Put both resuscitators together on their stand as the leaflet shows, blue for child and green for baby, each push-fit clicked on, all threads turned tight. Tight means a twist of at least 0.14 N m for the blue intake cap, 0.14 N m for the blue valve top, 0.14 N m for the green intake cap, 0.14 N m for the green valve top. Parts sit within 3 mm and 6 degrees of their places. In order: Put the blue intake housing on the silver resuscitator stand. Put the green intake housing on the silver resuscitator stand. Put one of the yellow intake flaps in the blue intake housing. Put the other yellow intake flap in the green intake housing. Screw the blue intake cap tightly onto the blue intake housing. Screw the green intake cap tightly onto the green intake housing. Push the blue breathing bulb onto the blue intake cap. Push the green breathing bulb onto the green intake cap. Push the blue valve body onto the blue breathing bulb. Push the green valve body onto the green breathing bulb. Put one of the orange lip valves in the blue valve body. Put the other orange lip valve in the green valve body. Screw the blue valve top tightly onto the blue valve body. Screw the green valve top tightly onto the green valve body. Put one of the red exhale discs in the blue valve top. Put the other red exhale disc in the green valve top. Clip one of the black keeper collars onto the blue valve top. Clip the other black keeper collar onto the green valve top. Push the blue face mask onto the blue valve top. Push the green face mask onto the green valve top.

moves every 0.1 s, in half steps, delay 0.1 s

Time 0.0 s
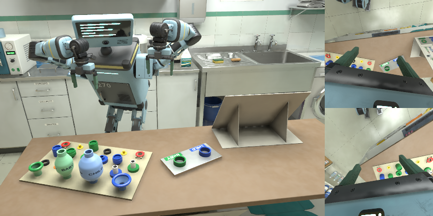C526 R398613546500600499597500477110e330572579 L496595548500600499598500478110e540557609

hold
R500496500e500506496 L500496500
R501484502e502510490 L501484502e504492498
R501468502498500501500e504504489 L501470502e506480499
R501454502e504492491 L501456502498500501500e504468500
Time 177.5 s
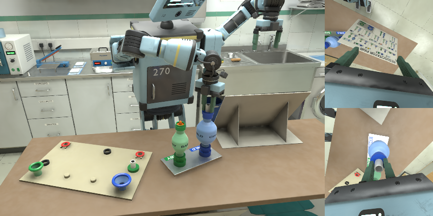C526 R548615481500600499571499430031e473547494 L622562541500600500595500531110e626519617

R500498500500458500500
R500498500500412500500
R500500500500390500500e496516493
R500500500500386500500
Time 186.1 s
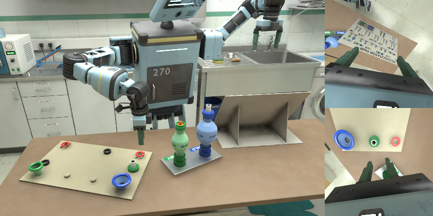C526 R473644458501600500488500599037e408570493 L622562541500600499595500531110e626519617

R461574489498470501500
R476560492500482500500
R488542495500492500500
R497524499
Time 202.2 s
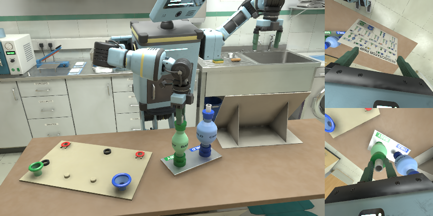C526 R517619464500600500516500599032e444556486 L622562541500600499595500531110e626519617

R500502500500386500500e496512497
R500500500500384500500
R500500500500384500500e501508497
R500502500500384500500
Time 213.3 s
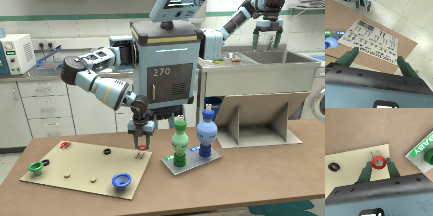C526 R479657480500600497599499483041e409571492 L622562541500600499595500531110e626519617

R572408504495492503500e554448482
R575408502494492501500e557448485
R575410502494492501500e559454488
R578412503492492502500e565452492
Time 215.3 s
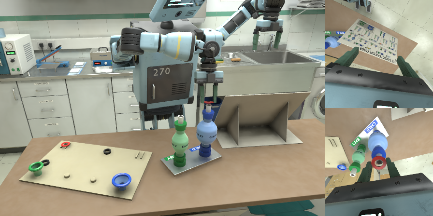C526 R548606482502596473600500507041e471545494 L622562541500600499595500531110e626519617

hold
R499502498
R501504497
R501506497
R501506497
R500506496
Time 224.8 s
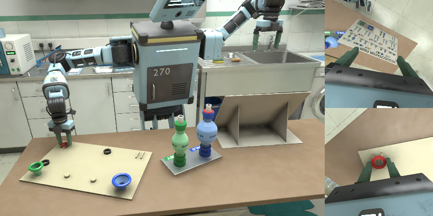C526 R377671501500600499598500482041e361584569 L622562541500600499595500531110e626519617

hold
R500500500500500500496
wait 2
R508482498
R522466495
R550472488498500501500
R580484480496498500500
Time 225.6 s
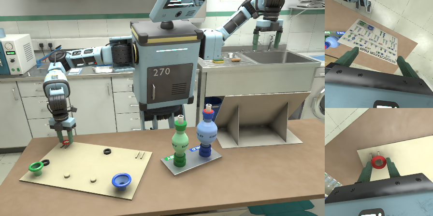C526 R383666499500600499598500481041e361583568 L622562541500600499595500531110e626519617

R599492475494498501500
R608496475494498501500e505474421
R613492474496498500500
R613488474496498500500
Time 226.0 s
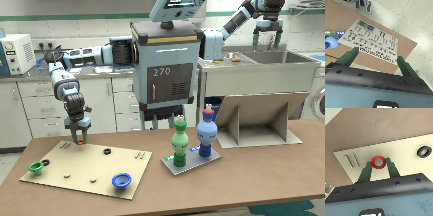C526 R405665494499600495599500483041e362579552 L622562541500600499595500531110e626519617

R609480472494498501500
R610472474493498499500
R606464475495498498500
R602458475496498500500
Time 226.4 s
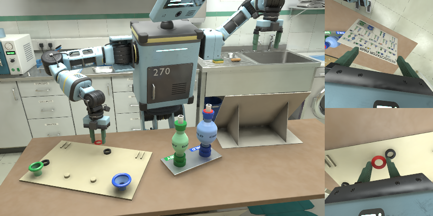C526 R428659488498599490599500485041e369577532 L622562541500600500595500531110e626519617

R601450474496498500500
R600446476496498500500e560472414
R598442477494498501500
R596440476494498501500
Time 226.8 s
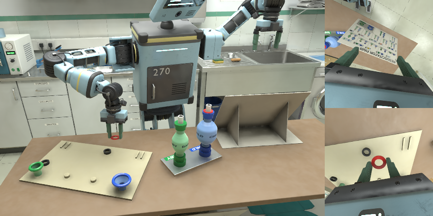C526 R450647482498599486599500486041e381571513 L622562541500600499595500531110e626519617

R592438478496498500500
R589434477496498500500
R589432477496498500500e577456448
R589432477496498500500e579454453
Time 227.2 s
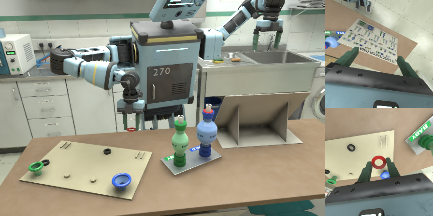C526 R469633477497598483599500487041e397564500 L622562541500600500595500531110e626519617

R589430477496498500500e583456460
R588432480496498500500
R590430479496498500500
R590436479496498500500
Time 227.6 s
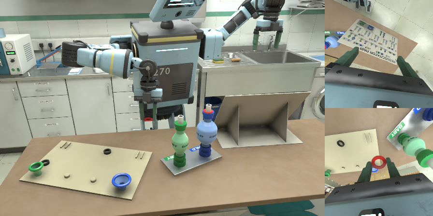C526 R486620473497598480599500489041e410557494 L622562541500600499595500531110e626519617

R594438477494498501500
R594446477494498501500e593466489
R590464479495498498500e589474493
R580484480495498498500
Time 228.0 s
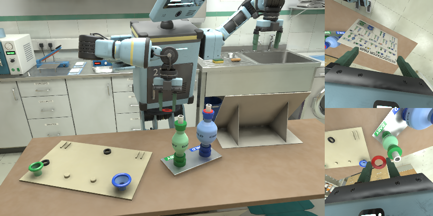C526 R509607467497597476599501490041e434548489 L622562541500600499595500531110e626519617

R557508485
R533520490
R515518495
R504510500
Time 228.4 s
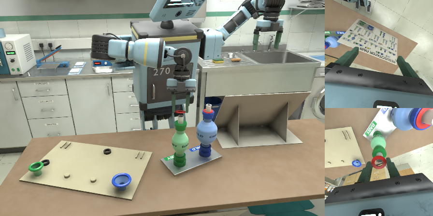C526 R518609465497597474600500490041e443550488 L622562541500600500595500531110e626519617

R501506502498500501500
hold
hold
hold
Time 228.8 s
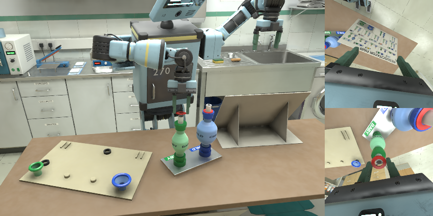C526 R518610465497596474600501490041e444550488 L622562541500600499595500531110e626519617

hold
R499500498
R498502496
R500506496
R500506496
R500506496
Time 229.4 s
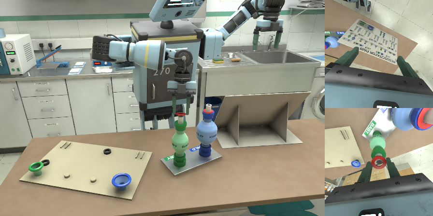C526 R518611464497596474600501490041e443550488 L622562541500600499595500531110e626519617

R500506496
R498506496
R498504496
R498504496502500499500
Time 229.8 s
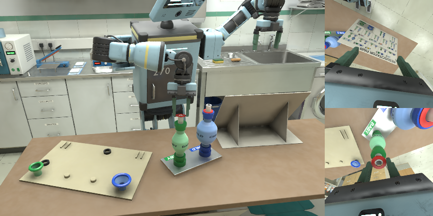C526 R517612463497596474600501490041e443551488 L622562541500600499595500531110e626519617

R501504497504500500500
R502502499511500499500
R502502499521500498500
R499502498528500497500
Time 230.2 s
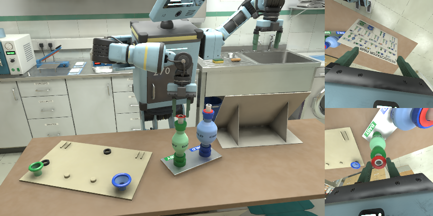C526 R517613463498598482600501490041e444553487 L622562541500600499595500531110e626519617

R500502500528500497500
R500504500521500498500
R501506502514500497500
R499508503506500499500
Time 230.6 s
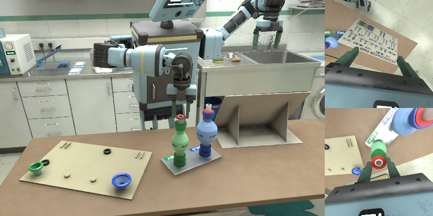C526 R517613463500600498600500491041e444556486 L622562541500600499595500531110e626519617

R499510503
R501510502
R501510502
R500510500
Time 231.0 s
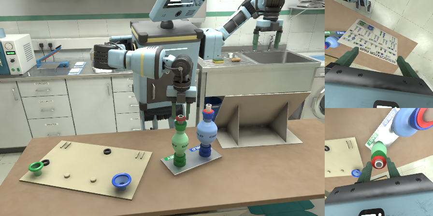C526 R518616464500600499600500491041e444558486 L622562541500600499595500531110e626519617

R500510500
R500510500
R500510500
R500510500e500498500
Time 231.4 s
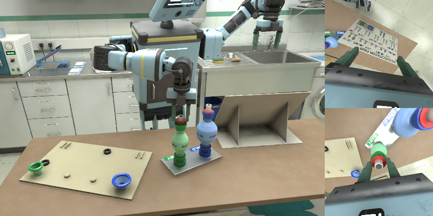C526 R518618464500600499600500491041e444559486 L622562541500600499595500531110e626519617

R500510500
R500508500502500499500
R500506500
hold
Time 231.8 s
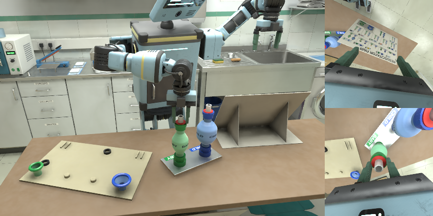C526 R517620463500600500600500490041e444559486 L622562541500600499595500531110e626519617

hold
R500502500500500500515
hold
hold
hold
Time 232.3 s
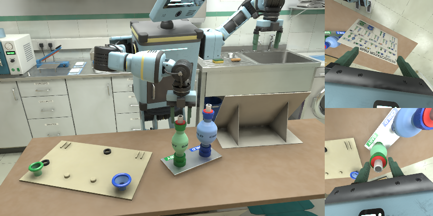C526 R518620464500600500600500490056e444559486 L622562541500600499595500531110e626519617

hold
hold
R500478500
R498454501
R489436501
